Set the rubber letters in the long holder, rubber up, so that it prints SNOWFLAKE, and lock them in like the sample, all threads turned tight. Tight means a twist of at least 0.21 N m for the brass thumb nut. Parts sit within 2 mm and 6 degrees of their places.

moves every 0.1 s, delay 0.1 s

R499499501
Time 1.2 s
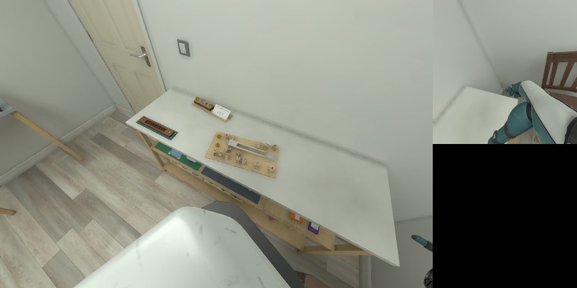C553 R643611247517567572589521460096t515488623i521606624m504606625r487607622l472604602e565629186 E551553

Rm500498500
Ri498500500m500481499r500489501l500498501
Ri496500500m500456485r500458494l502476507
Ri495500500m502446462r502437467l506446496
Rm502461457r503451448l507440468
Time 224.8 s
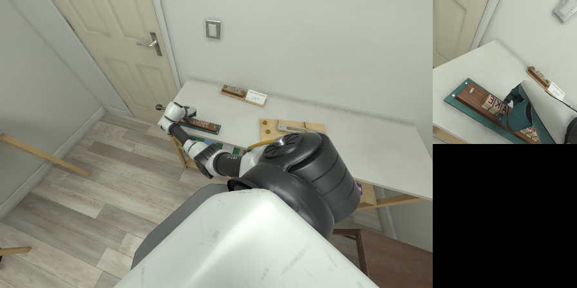C559 R462667392501600507530493595007t515532625i516564625m507545563r490542556l478541551e500616299 E457558

Rt500509497i501491497
R500498499t500503499i500497499
R500497499t500499500i500501500
R500495499t500497500i500503500
R500486499t500495500i500504500
R500476499t500490500i500508500m500499505r500498503l501498502
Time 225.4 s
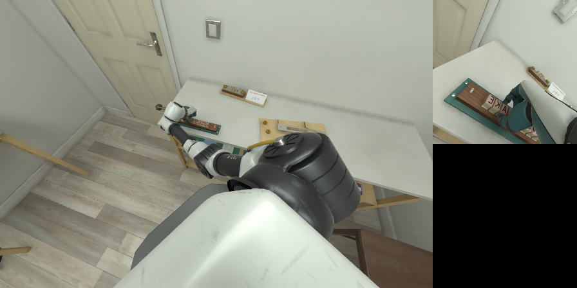C559 R462667392501600507530493595010t515530625i515566625m507545563r490542556l478541551e500616299 E457558

R499468499t500493500i500504500m500499506r500498506l500498505
R500467499m500500506r500498506l500498505
R500472499m500500506r500500503l500500502
R500481499m500500505r500500502l501500502
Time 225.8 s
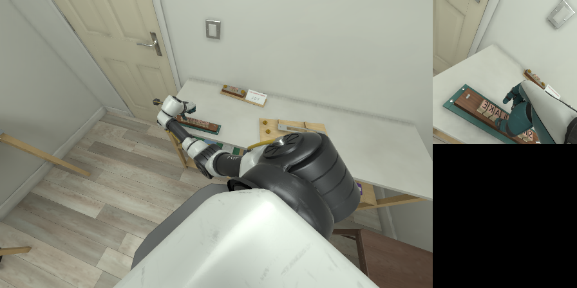C559 R462657392501600507530493595020t515522625i515572625m507544569r490540561l478539556e500616298 E457558

R500490499m500500502r500500502
Rm500500502r500500502
Rr500500502l500500502
R500498498r500500502
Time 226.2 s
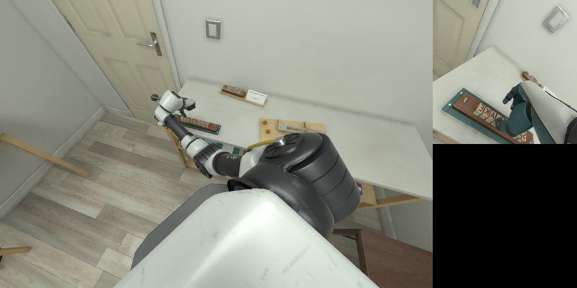C559 R462653392501600507530493595020t515522624i515572625m507543574r490540565l479539559e499615299 E457558

hold
B500500496
B499499485
B497498469
B495496453
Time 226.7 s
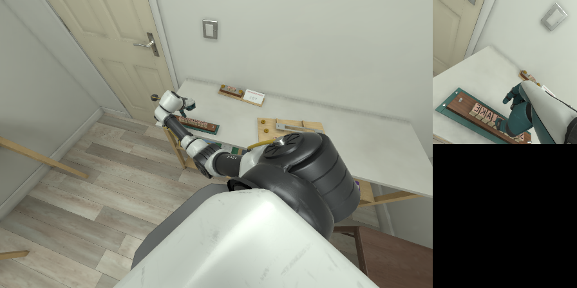C559 R462653392502600507530493595020t515522624i515572625m507543574r490540566l479539559e500615299 E457558

B494495440
B493495432
B493495429
B493496431
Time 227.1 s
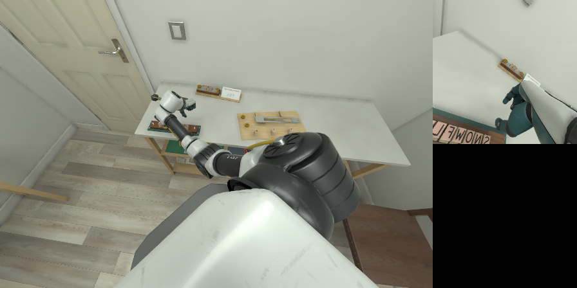C559 R462653392501600507530493595020t515522624i515572625m507544574r490540566l479539559e499615298 E457558

B493496436
B494496446
B496497460
B498499477
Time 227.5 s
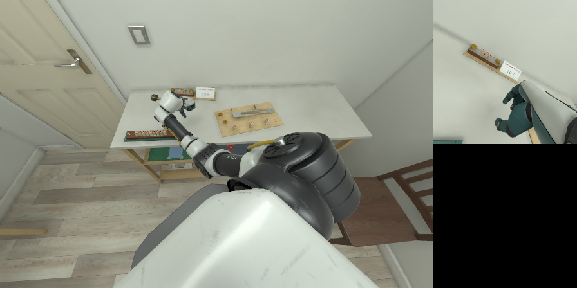C559 R461653392501600507530493595020t515522624i515572625m507544574r490540566l479539559e499615299 E457558

hold
hold
hold
hold
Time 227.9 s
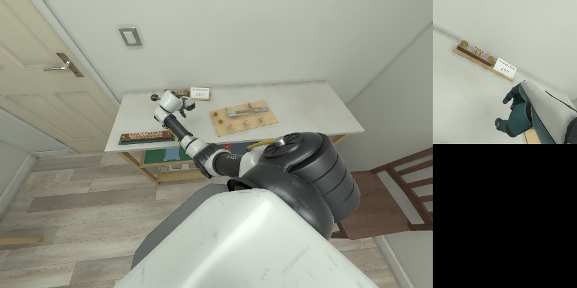C559 R462653392501600507530493595020t515522624i515572625m507544574r490540566l479539559e499615299 E457558

hold
hold
hold
hold
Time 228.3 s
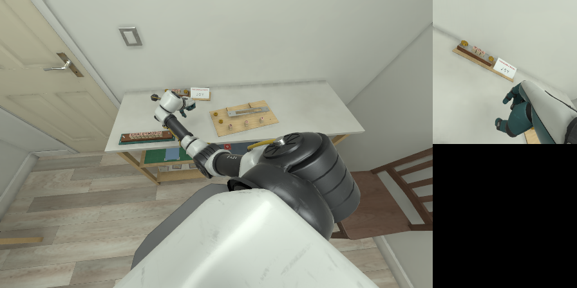C559 R462653392501600507530493595020t515522624i515572625m507544574r490540566l479539559e499615299 E457558

hold
Rt500497501i500504501
Rt500488502i499514502
Rt500476501i500523501
Rt500472498i500527497
Rt501479496i501519496
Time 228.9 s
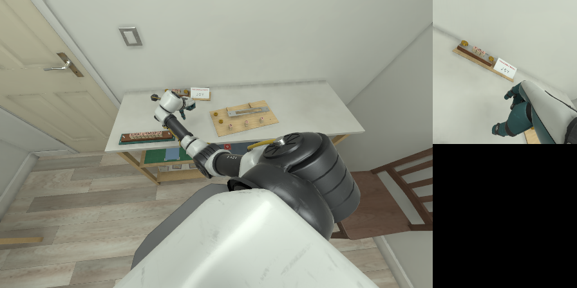C559 R462653392501600507530493595049t515503627i515592627m507544574r490540566l479539559e499615299 E457558

Rt500489497
hold
hold
hold
R514499502t500515501i499484500
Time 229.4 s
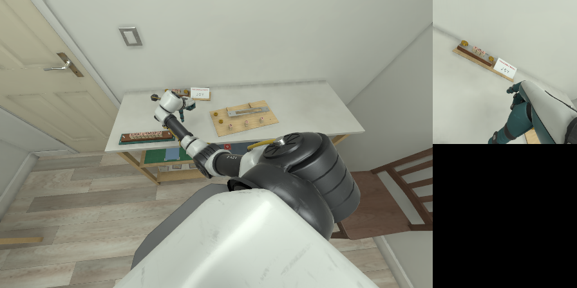C559 R462653392501600507530493595072t515488623i515606624m507544574r490540566l479539559e499615299 E457558

R531499506500499500500t500516500i499483499
R552500510500497500500t500514498i500486495
R565498513499494500500t500509492i501488484
R573497515499492500500t501511485i500495492
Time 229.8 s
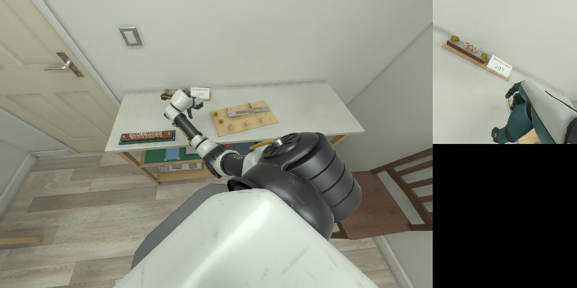C559 R479653396501600506526494596042t515507621i515583618m507544574r490540566l479539559e514620301 E457558

R573495516499491500500i500497492
R572496515499489500500t500504492i500498496
R572495515499488500500t499501501i500496497m500500499
R573496515498487500500t500500499i501499498m499500500
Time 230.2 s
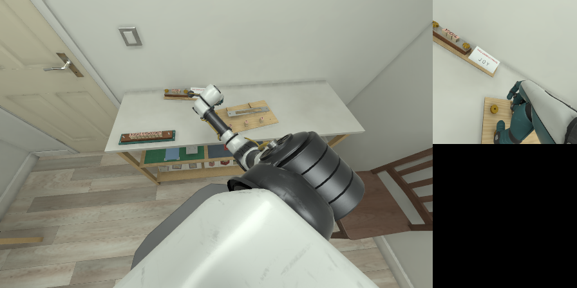C559 R503653401500600505514495599031t516515608i516579609m507544574r490540566l479539559e535621305 E457558

R572496515498487500500i500500499
R574498515498486500500t500500498
R572500515498485500500
R570504515498485500500
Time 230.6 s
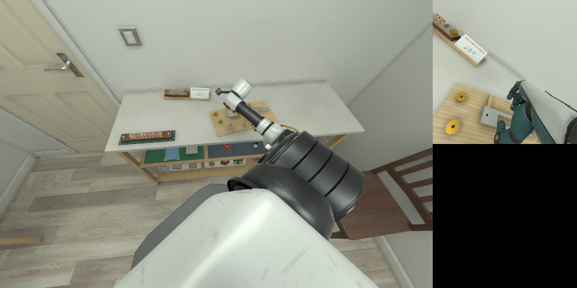C559 R531652408500600502496498600031t516515608i516579608m506544574r490540566l479539559e567609310 E457558

R563509514498486500500
R550519510499490500500
R532525506500493500500
R514525502
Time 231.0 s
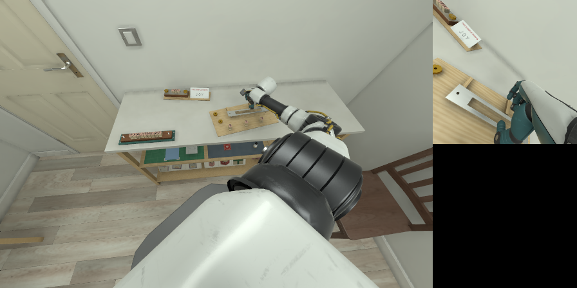C559 R553658413500600500479500598031t516515608i516579608m506544574r490540566l479539559e582593313 E457558

R504518500
R499509499
R499503498
hold
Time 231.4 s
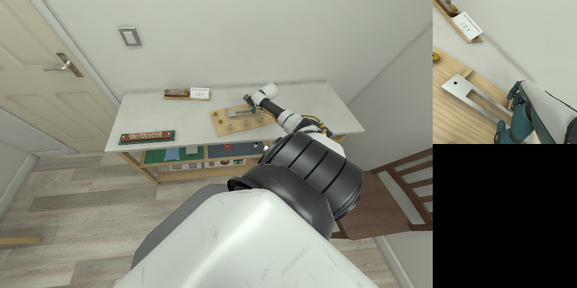C559 R556665414500600500477500597031t516515608i516579608m506544574r490540566l479539559e579597313 E457558

hold
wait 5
R498505500
R497513500499499500500
R497520500
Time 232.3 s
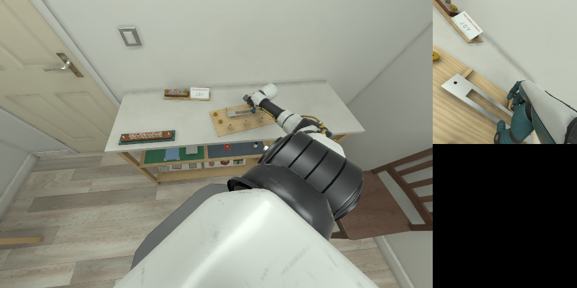C559 R556665414500600500477500597031t516515608i516579608m506544574r490540566l479539559e578598313 E457558

R498520500
R499517499
R499511498
R499504498
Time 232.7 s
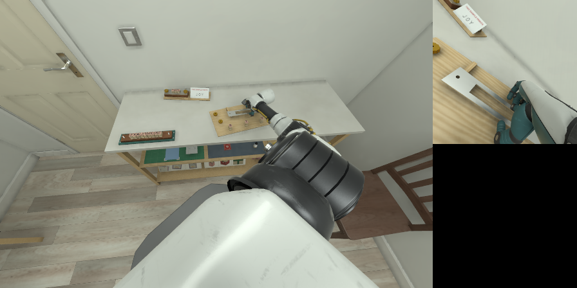C559 R555674414500600499476501597031t516515608i516579608m506544574r490540566l479539559e571603314 E457558

R499501498
hold
hold
hold
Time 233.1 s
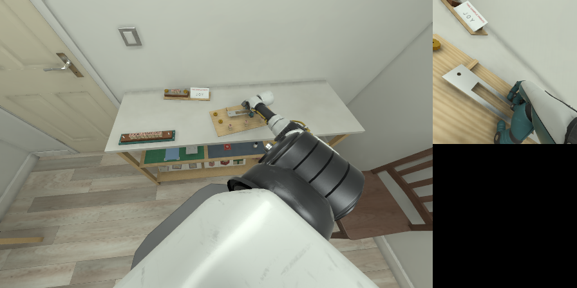C559 R555676414500600499476501597031t516515608i516579608m506544574r490540566l479539559e570603314 E457558

hold
R500500499501501499500
hold
R499500498
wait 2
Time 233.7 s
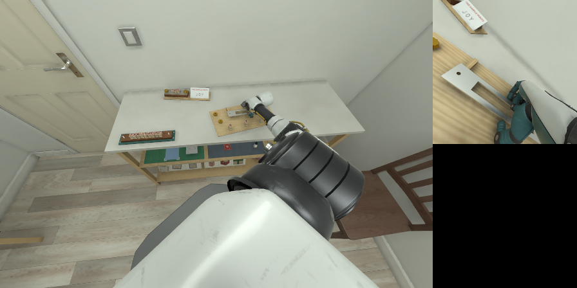C559 R555676414501600500477500597031t516515608i516579608m506544574r490540566l479539559e569604313 E457558

hold
Rt501505499i501495500
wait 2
Rt500500499i500499499
Rt500506498i501493497m501500499r500500499l500500499
R499499499t501513497i502487495m501500497r500500497l501500498
Rt502518495i503483493l501501497
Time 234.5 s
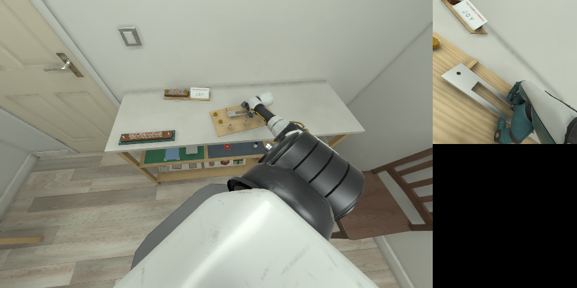C559 R555676414501600500477500597025t516519606i517574607m506544574r490540566l478539559e569604313 E457558

R499499499t501517495i502484494m500500497r500500497
Rt501517495m500500497r500500497l501500498
Ri503484494m500500497r500500497l500500498
R500499498m500500497r500500497l500500498
